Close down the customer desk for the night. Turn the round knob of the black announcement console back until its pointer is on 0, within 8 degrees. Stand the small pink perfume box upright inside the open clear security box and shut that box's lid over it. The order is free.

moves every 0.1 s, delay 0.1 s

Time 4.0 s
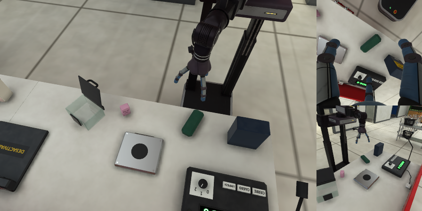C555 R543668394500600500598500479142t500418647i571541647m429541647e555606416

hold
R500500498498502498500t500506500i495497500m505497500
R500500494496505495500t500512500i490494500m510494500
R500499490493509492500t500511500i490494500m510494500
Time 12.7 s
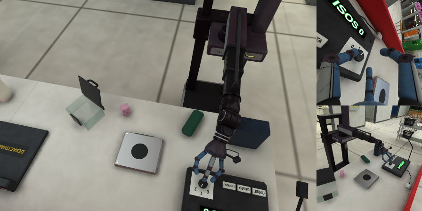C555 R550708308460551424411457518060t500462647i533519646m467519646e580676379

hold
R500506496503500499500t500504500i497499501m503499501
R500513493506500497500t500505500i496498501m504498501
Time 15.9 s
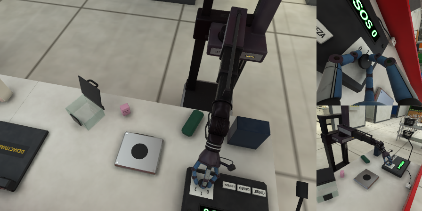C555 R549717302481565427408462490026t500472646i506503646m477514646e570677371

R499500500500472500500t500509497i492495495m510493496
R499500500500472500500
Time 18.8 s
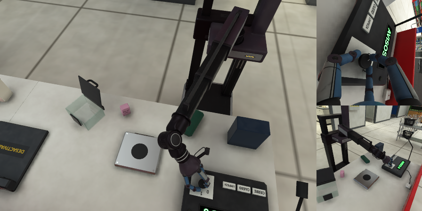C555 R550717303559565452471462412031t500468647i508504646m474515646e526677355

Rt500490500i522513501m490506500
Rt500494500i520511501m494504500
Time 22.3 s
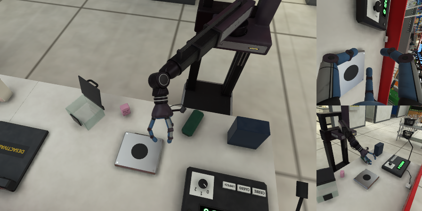C555 R508700348508563423444439445062t500461647i533519646m466520646e520661414

R451505557504520510500
R451506556506520510500
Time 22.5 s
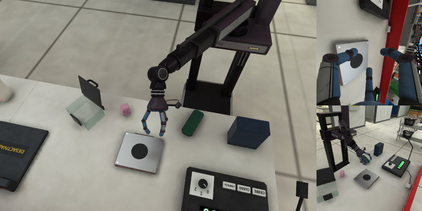C555 R500701356496564423441436450062t500461647i533519646m466520646e520661422

R451507556507520510500
R451507555509520510500
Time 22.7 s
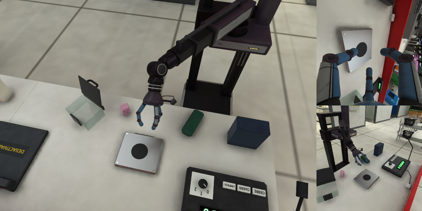C555 R493701365485565426440434455062t500461647i533519646m466520646e520661428

R451508555510520509500
R451508554511519509500
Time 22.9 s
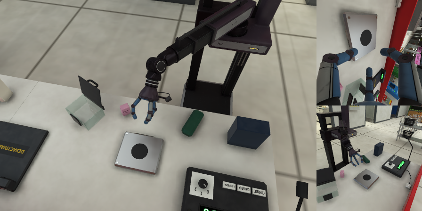C555 R485703374475567430439433458062t500461647i534519646m466520646e519661433

R453508552512519508500
R456507548511518507500
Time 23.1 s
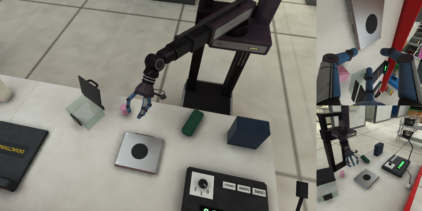C555 R477704382465569437438432461062t500461647i534519646m466520646e518661437

R461505543511516506500
R468504536509513504500
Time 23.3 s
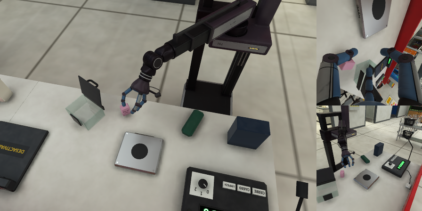C555 R470705390456571445437432463062t500461647i534519646m466520646e516661440

R474503529507511503500
R483502518505507502500
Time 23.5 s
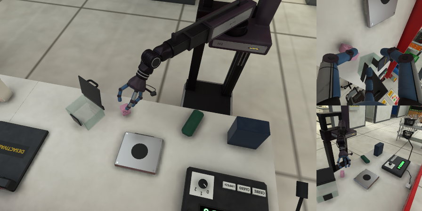C555 R464706396450572452436432464062t500461647i534519646m466520646e514661441

hold
R496501504
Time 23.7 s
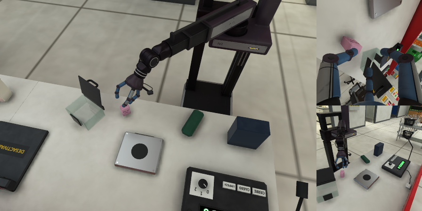C555 R460706400447573457435433465062t500461647i534519646m466520646e513661442

hold
hold
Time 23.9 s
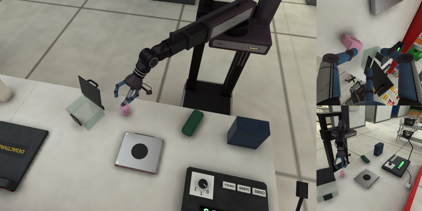C555 R460706401447573458435433465062t500461647i534519646m466520646e512661442

hold
R501506500502501497500
R502512501505501493500
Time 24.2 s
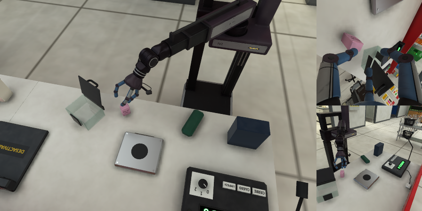C555 R459706401447574458435433465062t500461647i534519646m466520646e512661442

R503519501508502488500
R502524501511502484500
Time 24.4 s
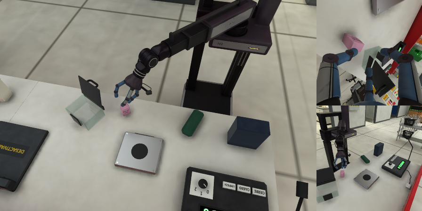C555 R460708401448575460433435465062t500461647i534519646m466520646e512661441

R501525500513502481500
R499525499515501480500
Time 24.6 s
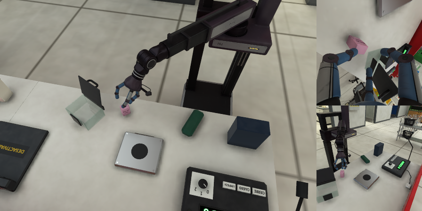C555 R460711401453581464428441462062t500461647i534519646m466520646e509661439

R498523498516500479500
R497520497516500479500
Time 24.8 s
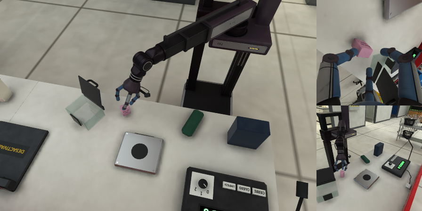C555 R460715402461587470423452459062t500461647i534519646m466519646e504661435

R497517497516500479500
R497513498515500480500
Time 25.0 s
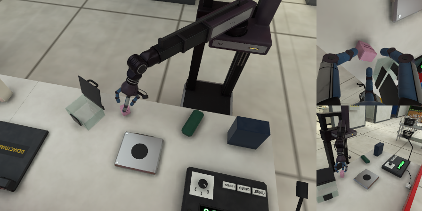C555 R460719402471593478418464455062t500461647i534519646m466519646e498661430

R498510498514500481500
R498506498512500483500
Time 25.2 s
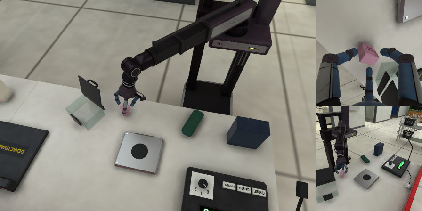C555 R460721401481597486415477453062t500461647i534519646m466519646e492661425

R498504498510500486500
R498502499508500489500
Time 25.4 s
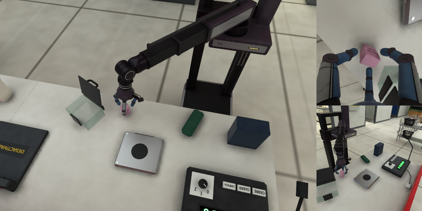C555 R460722401490599493413488452062t500461647i534519646m466519646e486661421

hold
hold
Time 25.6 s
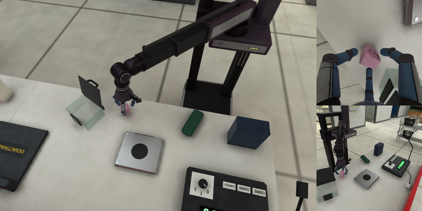C555 R460723401497600497413496451062t500461647i534519646m466519646e482661418

hold
hold
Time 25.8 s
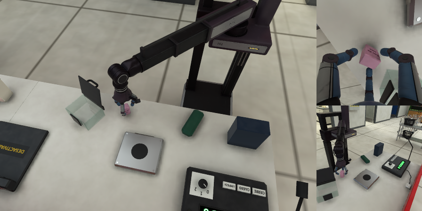C555 R460723401499600499413499451062t500461647i534519646m466519646e480661417

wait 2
Rt500503500i498499500m502499500
Rt500505500i496498500m504498500
Rt500505500m504498500
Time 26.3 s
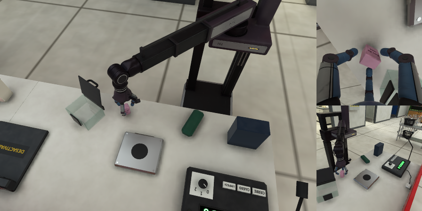C555 R460723401500600500413500451061t500461647i533519646m466519646e480661417

Rt500505500i496498500m504498500
Rt500505500i496498500m504498500
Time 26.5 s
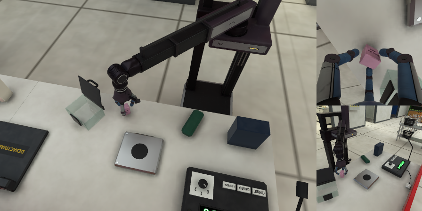C555 R460723401500600500413500451055t500465647i531518646m469518646e480661417

Rt500505500i496498500m504498500
Rt500505500i496498500m504498500
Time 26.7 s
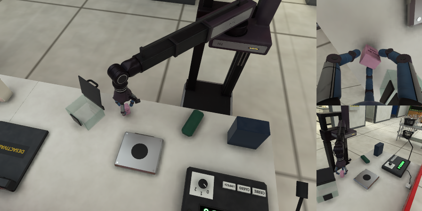C555 R460723401500600500413500451049t500468647i529517646m471517646e480661417

Rt500505500i496498500m504498500
Rt500505500i496498500m504498500
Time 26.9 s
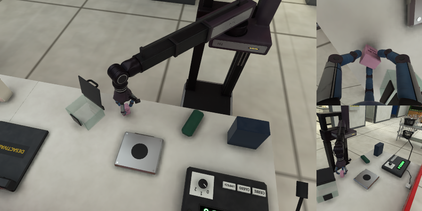C555 R460723401500600500413500451044t500471647i526515646m473516646e480661417

Rt500505500i496498500m504498500
Rt500499500i496497500m504497500
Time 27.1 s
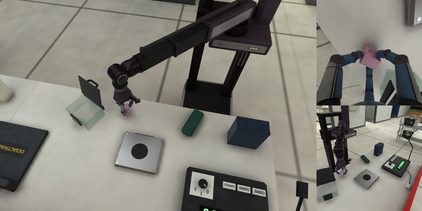C555 R460723401500600500413500451039t500474647i524514646m476514646e480661417

Ri499499500m499500500
Rt500505498i496497498m505497498
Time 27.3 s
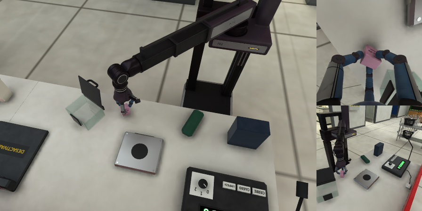C555 R460723401500600500413500451037t500474647i523513647m477513647e480661417

Rt500510497i490495496m510494496
Rt500511496i488494495m512493495
Rt500507497i491495496m509495496
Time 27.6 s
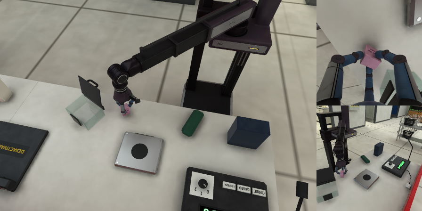C555 R460723401500600500413500451034t500477646i522512646m477513646e480661417

Rm509495496
Rm510495496
